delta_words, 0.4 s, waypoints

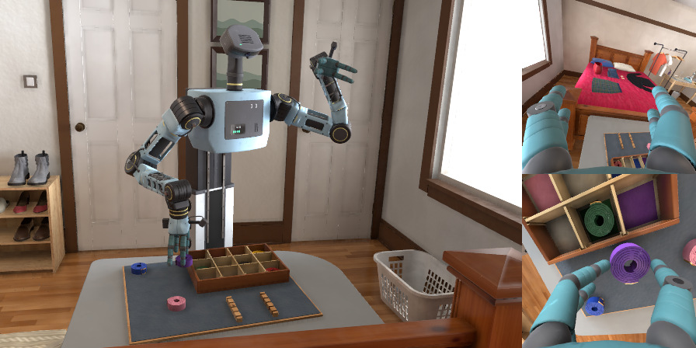R -247 635 1424, 1 100 7, 2 7 -100, 53, tips 19 -5 131, 19 64 131, -19 92 115, -19 -28 131. L 262 29 1647, 12 13 -98, -97 -21 -15, 112, tips 19 66 131, 19 -66 131, -19 -66 131, -19 66 131. Base. Camera 739, 1 24 97, 100 -4 0

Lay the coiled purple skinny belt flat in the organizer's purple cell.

R right 68 up 1 near 11 tipaway 5 cw 19 tipright 1 close 15t500504498i500492503m500500501r500500500 L right 0 tipaway 0 B500500500
